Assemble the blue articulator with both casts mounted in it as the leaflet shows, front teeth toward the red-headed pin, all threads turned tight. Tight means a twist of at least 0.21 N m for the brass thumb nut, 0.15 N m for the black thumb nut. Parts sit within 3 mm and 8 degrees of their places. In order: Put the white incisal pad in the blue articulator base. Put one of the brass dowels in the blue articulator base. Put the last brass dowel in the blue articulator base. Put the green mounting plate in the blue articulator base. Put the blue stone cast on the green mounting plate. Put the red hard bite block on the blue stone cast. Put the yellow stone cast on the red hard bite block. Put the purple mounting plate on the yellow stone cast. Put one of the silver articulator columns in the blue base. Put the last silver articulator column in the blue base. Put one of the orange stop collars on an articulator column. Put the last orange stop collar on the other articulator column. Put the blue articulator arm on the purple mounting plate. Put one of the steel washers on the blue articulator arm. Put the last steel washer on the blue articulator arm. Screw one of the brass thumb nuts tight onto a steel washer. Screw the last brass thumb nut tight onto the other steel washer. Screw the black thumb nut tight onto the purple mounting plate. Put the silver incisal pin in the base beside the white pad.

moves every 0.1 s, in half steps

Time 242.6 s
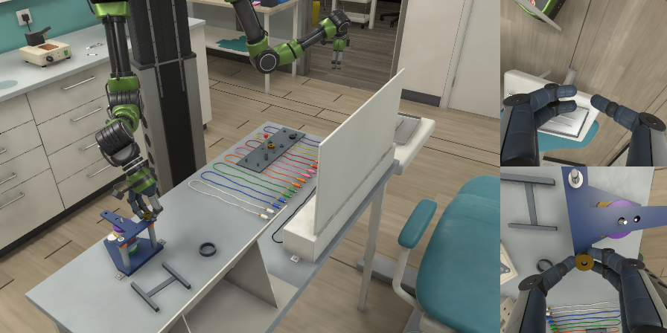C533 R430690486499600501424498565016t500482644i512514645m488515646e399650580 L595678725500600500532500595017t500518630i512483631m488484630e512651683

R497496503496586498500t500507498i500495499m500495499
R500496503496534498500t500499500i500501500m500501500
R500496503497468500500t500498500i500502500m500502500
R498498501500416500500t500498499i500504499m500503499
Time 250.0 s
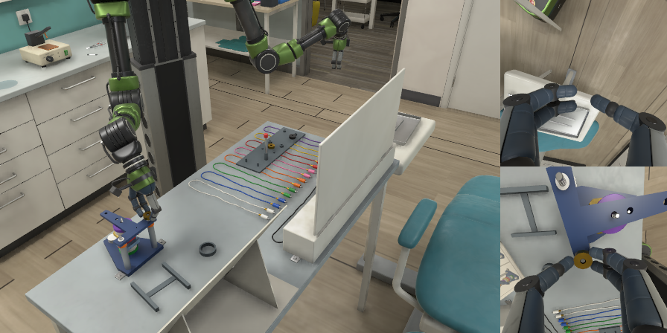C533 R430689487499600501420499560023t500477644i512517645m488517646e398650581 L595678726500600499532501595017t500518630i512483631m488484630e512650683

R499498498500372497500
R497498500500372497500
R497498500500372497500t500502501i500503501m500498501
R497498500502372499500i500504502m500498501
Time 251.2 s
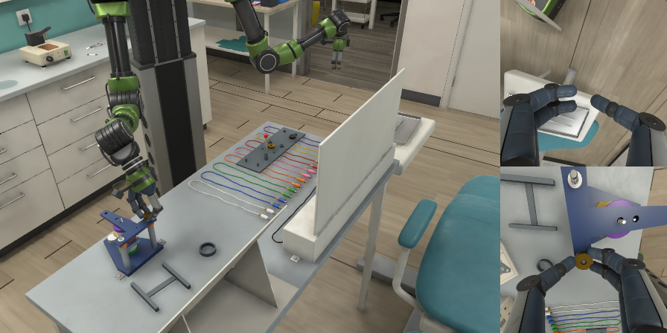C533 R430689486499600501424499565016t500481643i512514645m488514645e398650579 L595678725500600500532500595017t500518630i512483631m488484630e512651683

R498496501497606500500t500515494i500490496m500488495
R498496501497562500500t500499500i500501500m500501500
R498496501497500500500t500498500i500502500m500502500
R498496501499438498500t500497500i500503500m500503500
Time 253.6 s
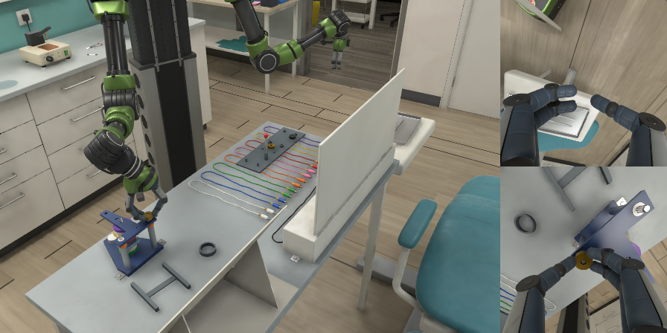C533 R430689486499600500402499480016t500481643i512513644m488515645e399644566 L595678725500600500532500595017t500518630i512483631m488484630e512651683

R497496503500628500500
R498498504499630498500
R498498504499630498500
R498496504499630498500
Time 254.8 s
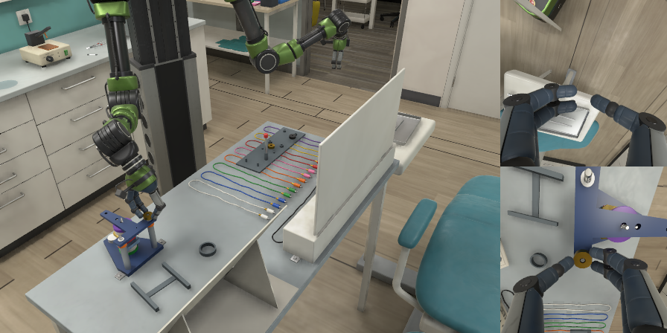C533 R430689487499600500406499534022t500478643i512517645m488517646e398649578 L595678725500600499532501595017t500518630i512483631m488484630e512650683

R499498498500372497500t500496502i500503501m500499501
R499498498502372499500t500508498i500493498m500493498
R497498500502386499500t500521492i500483494m500483493
R498498501502460499500t500532484i500474488m500476488
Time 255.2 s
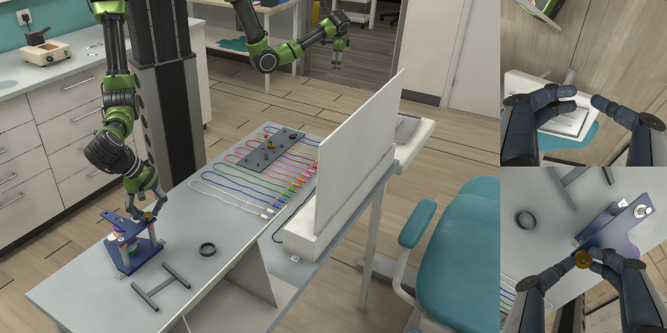C533 R430689486499600500408499461017t500481643i512515645m488514645e399644566 L595678725500600500532500595017t500518630i512483631m488484630e512651683

R498498501502546499500t500528486i500477490
R498496501500606500500t500528486i500476489m500477489
R498496501500626500500
R498496501499630498500
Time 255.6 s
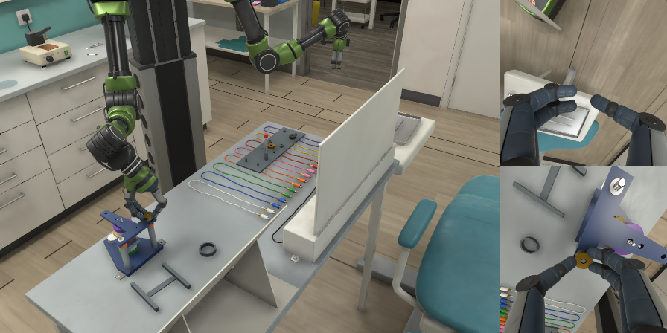C533 R430689486499600501402499520015t500481643i512514645m488513645e398647572 L595678726500600499532501595017t500518630i512483631m488484630e512651683

R498496501499630498500
R498496501497630500500
R498496501497622500500t500521491i500482493m500483493
R498496501497584500500t500507497i500494498m500494498
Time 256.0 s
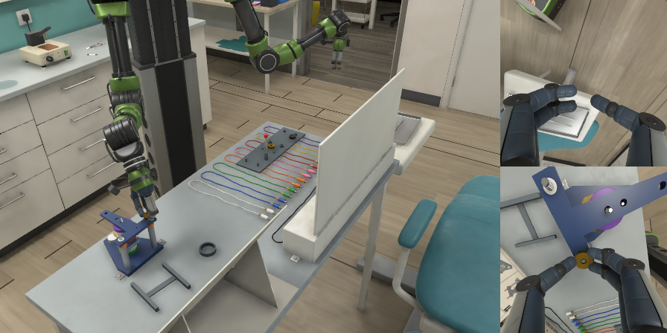C533 R430689486500600501445499583016t500481643i512514645m488513645e399651582 L595678725500600500532500595017t500518630i512483631m488484630e512651683

R498496501497532500500t500499500i500501500m500501500
R498498501498466501500t500498500i500502500m500502500
R497498500500414500500
R497498500500384500500
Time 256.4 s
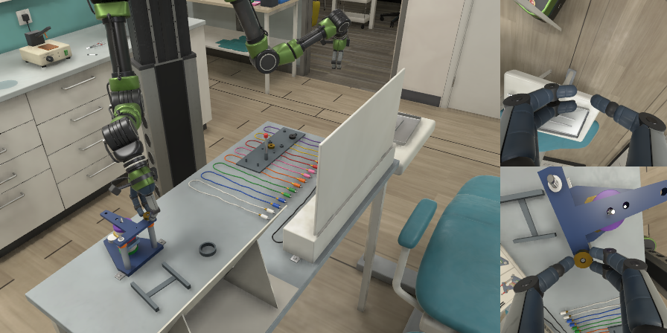C533 R430689487499600501427499568021t500478643i512517646m488516645e399651582 L595678726500600499532501595017t500518630i512483631m488484630e512650683

R497498500499374498500
R497498500500370497500
R497498500500370497500t500501501i500498500m500499500
R497498500502370499500t500514496i500487496m500489496
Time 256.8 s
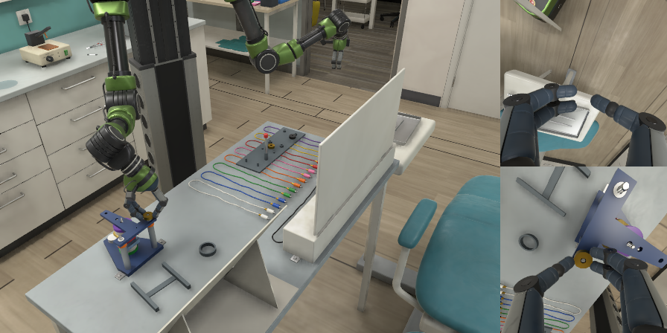C533 R430689487499600499400499494021t500478644i512517646m488516645e398647572 L595678725500600499532501595017t500518630i512483631m488484630e512650683

R498498501502386499500t500525489i500478491m500479492
R500498500502462499500t500529485i500477489m500477489
R498498501502546499500t500529485i500476489m500476489
R498498501502604499500t500528486
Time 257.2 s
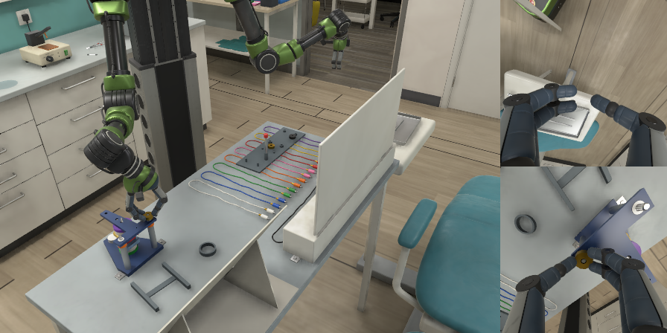C533 R430689486499600500404499472015t500481643i512514645m488514645e399644567 L595678725500600500532500595017t500518630i512483631m488484630e512651683

R498498501500624500500
R498498501500630500500
R498498501499630498500
R497498503499630498500
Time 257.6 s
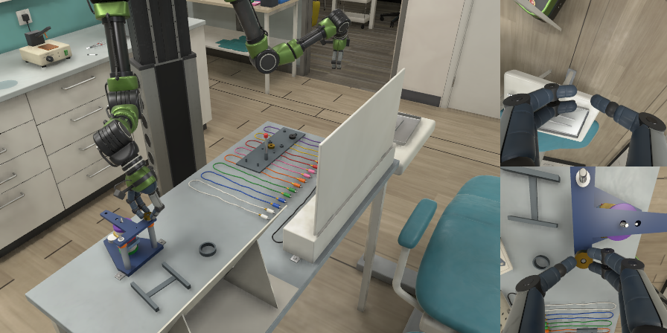C533 R430689486499600501418499557015t500481643i512514645m488513645e398649578 L595678725500600500532500595017t500518630i512483631m488484630e512651683

R498498501497622500500t500521490i500482492m500482492
R498498501497584500500t500508497i500494498m500494498
R498498501497532500500t500499500i500501500m500501500
R498498501498466501500t500498500i500502500m500502500
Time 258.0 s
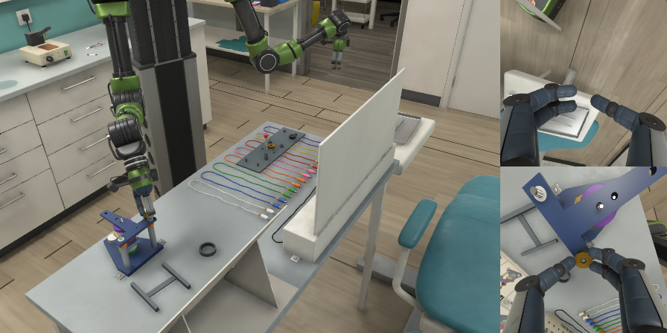C533 R430689487500600500450500586019t500479643i512515646m488515645e399651583 L595678726500600499532501595017t500518630i512483631m488484630e512651683

R497498500500414500500
R497500500500384500500m500501500
R497500500500374497500
R497498500500372497500
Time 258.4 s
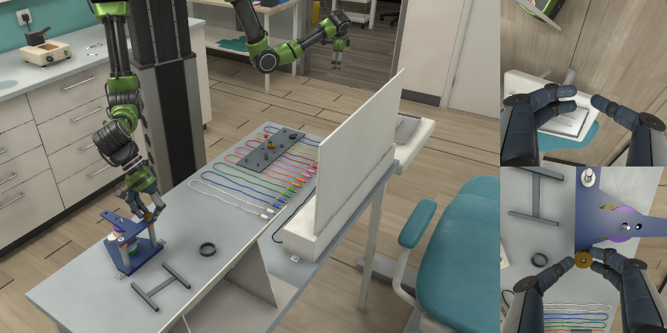C533 R430689487499600500406499534022t500478643i512517646m488516645e398649577 L595678725500600499532501595017t500518630i512483631m488484630e512650683

R497498500500370497500t500501501i500498500m500499500
R497498500502370499500t500514496i500487496m500488496
R498498501502386499500t500525489i500478491m500479491
R498498501502460499500t500529485i500477489m500476489
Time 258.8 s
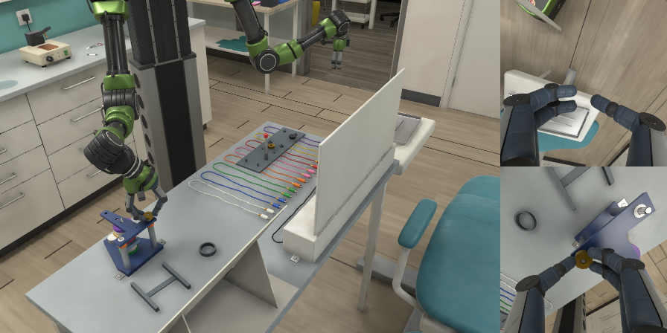C533 R430689486500600499408499462016t500481643i512514645m488514645e399644566 L595678725500600500532501595017t500518630i512483631m488484630e512650683

R498498501502546499500t500529485i500476489m500476489
R498496501500604500500t500528486
R497496503500624500500m500476489
R498496501499628498500i500477489
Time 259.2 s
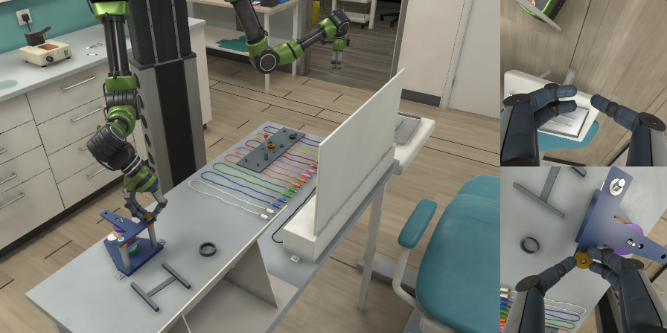C533 R430689486499600500402499521015t500481643i512513645m488514645e398647572 L595678726500600499532501595017t500518630i512483631m488484630e512651683

R498498501499630498500
R498496501499630498500
R498496501497620500500t500522490i500482492m500482492
R498496501497582500500t500508498i500494498m500494498
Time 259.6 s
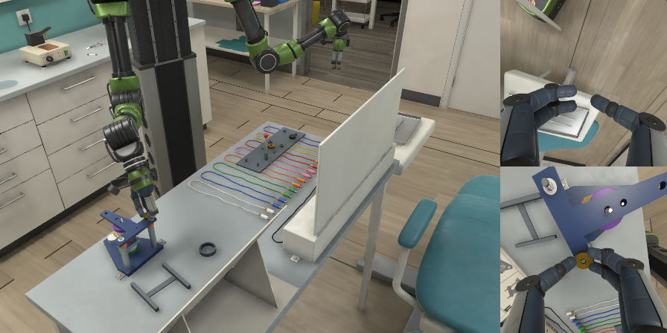C533 R430689486500600501438499579015t500481643i512513645m488514645e399651582 L595678725500600500532500595017t500518630i512483631m488484630e512651683

R498496501497532500500t500499500i500501500m500501500
R498498501500466500500t500498500i500502500m500502500
R497498500500414500500
R497498500500384500500
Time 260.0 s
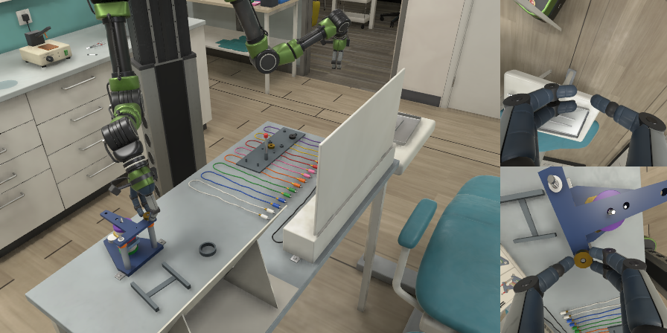C533 R430689487499600501426499568022t500478643i512517646m488517646e399651582 L595678725500600499532501595017t500518630i512483631m488484630e512650683

R497498500499374498500
R497500500500372497500
R497498500500372497500t500496502i500501500m500500501
R497498500502372499500t500508499i500492498m500493498
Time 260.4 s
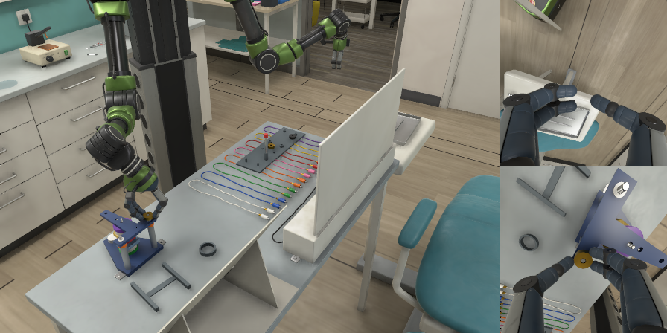C533 R430689486499600499400499494023t500476644i512517646m488517646e398647572 L595678725500600499532501595017t500518630i512483631m488484630e512650683

R498498501502378499500t500521492i500482493m500483493
R498498501502416499500t500531484i500475488m500475488
R500498503503458500500i500476488m500478489
Rt500528486i500474488m500476489
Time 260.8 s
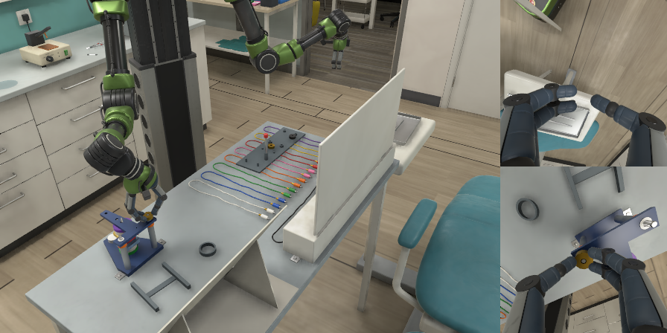C533 R430689486500600500414500449016t500481642i512515645m488514645e400642563 L595678725500600500532500595017t500518630i512483631m488484630e512651683

hold
Rt500522490i500478491m500480491
R498498501500508500500t500518493i500482493m500484493
R498498501500546500500
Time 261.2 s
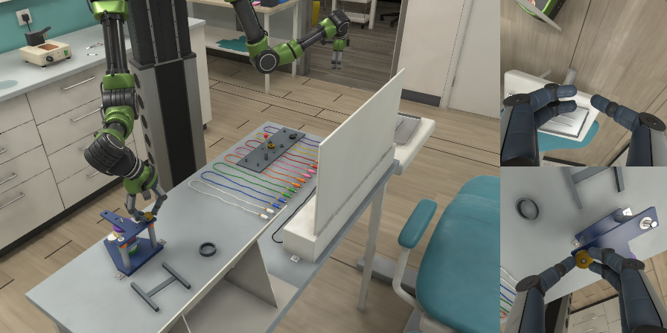C533 R430689486499600500412499452016t500481643i512514646m488514645e400642562 L595678725500600500532500595017t500518630i512483631m488484630e512651683

R498498501500588500500
R497498503499616498500
R498498501499626498500
R498498501499628498500t500521492i500481492m500483493
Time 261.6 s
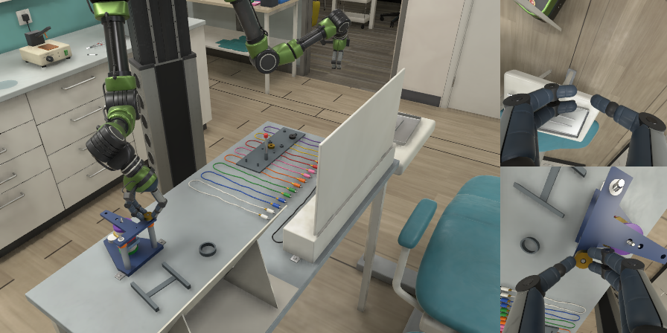C533 R430689486499600501402499521016t500480643i512514646m488514645e398647572 L595678726500600499532501595017t500518630i512483631m488484630e512651683

R498498501500630500500t500524489i500479490m500480491
R498498501497630500500t500527487i500476489m500478490
R498498501497620500500t500522490i500481491m500482492
R498498501497582500500t500508498i500493498m500494498
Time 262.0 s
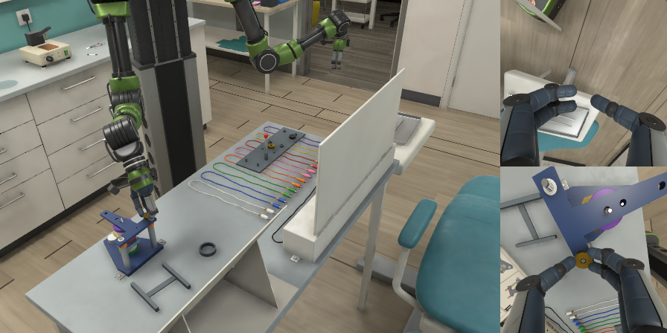C533 R430689487500600501445499583016t500481643i512514646m488513645e399651582 L595678725500600500532500595017t500518630i512483631m488484630e512651683

R498498501497532500500t500499500i500501500m500501500
R498498501498466501500t500498500i500502500m500502500
R498500501501414502500t500497500i500502500m500502500
R497500500500384500500t500499500
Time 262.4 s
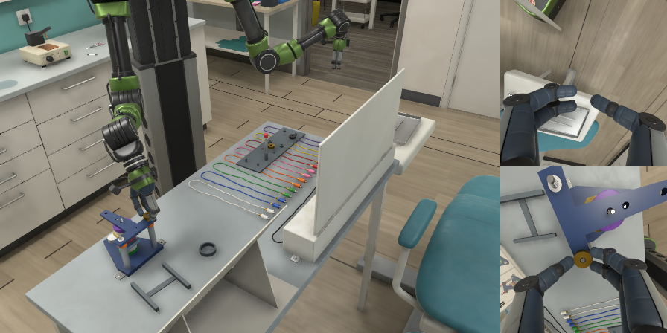C533 R430689487499600501427499568022t500477644i512517646m488516646e399651582 L595678726500600499532501595017t500518630i512483631m488484630e512650683

R497500500499374498500m500502500
R497498500500370497500
R497498500502370499500t500500502i500499501m500502501
R499498498502370499500t500501502i500501501
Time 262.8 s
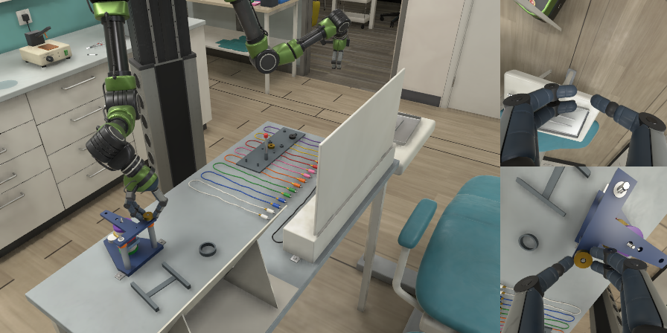C533 R430689487499600499400499494024t500477645i512518647m488518646e398647572 L595678725500600499532501595017t500518630i512483631m488484630e512650683

R500498500502386499500t500502501i500501500
R498496501502462499500t500504500m500501500
R497498503502546499500t500503500i500499500m500499500
R497498503502606499500t500512496i500489497m500490497
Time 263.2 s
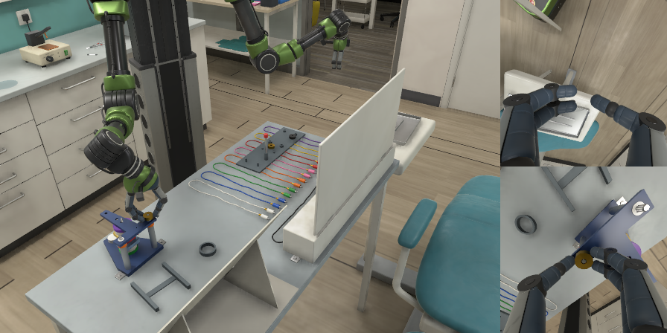C533 R430689486499600500402499481022t500479646i512518647m488518647e399644566 L595678725500600500532500595017t500518630i512483631m488484630e512651683

R497498503500626500500t500524488i500479492m500480492
R497498503500628500500t500530483i500475488m500475488
R498498501499628498500t500526487i500480491m500481492
R497496503497630500500t500524489i500481492
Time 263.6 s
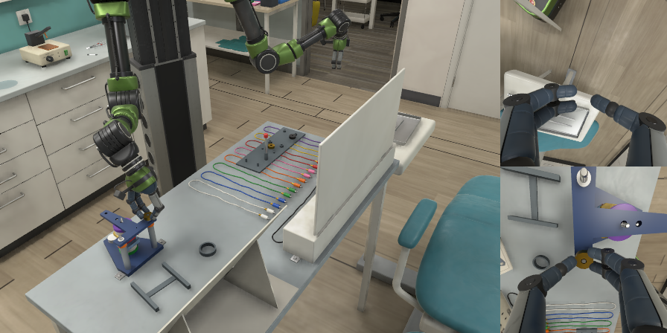C533 R430689486500600501418499557016t500482644i512514646m488515645e398649578 L595678725500600500532500595017t500518630i512483631m488484630e512651683

R497496503497622500500t500518492i500486494m500487495
R497496503497584500500t500506498i500495499m500495499
R498496501497532500500t500499500i500501500m500501500
R498496501498466501500t500498500i500502500m500502500
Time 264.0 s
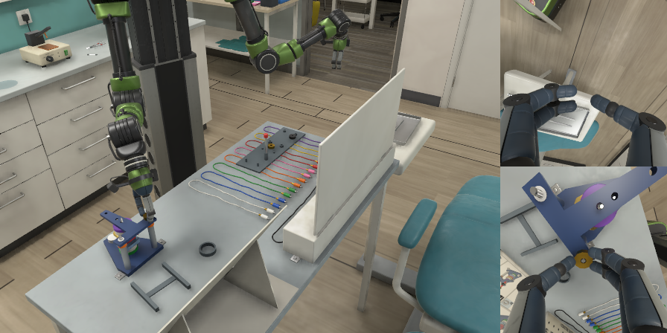C533 R430689487500600500450500586019t500479645i512515646m488516646e399651583 L595678725500600499532501595017t500518630i512483631m488484630e512651683

R498498501500414500500t500498500i500503500m500503500
R497498500500384500500i500503500
R497500500500374497500t500500499
R497498500500372497500t500500499
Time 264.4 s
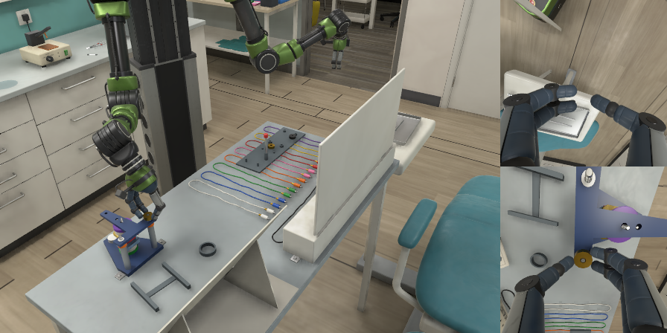C533 R430689487499600500406499534024t500478644i512518646m488518646e398649577 L595678725500600499532501595017t500518630i512483631m488484630e512650683

R497498500500372497500t500502501i500498501m500498501
R497498500502372499500i500498500
R497498500502386499500t500498501i500501500m500501500
R498498501502462499500t500510496i500491496m500492496
